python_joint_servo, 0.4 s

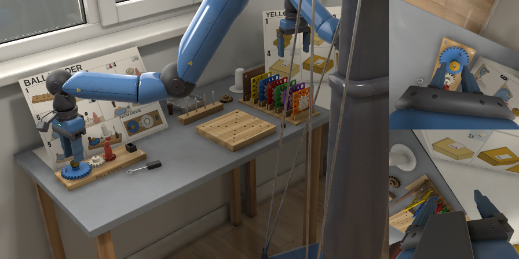R joints -5 22 93 0 -115 5, 550 -177 164, 0 0 -100, 0 -100 0, 94. L joints 68 25 73 0 -97 -128, 273 688 81, 0 2 -100, 87 49 1, 37. Torso joints 697. Base. Camera -1037 717 776, 85 -26 -45, -33 -94 -7
right.servo_j([-0.081, 0.376, 1.631, 0.000, -2.007, 0.081])
right.gripper.move(0.094)
left.servo_j([1.181, 0.436, 1.273, -0.004, -1.691, -2.240])
left.gripper.move(0.037)
torso.move(0.697)
base.move(0.000, 0.000, 0.000)

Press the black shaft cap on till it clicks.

left.servo_j([1.095, 0.282, 1.620, 0.022, -1.854, -2.089])
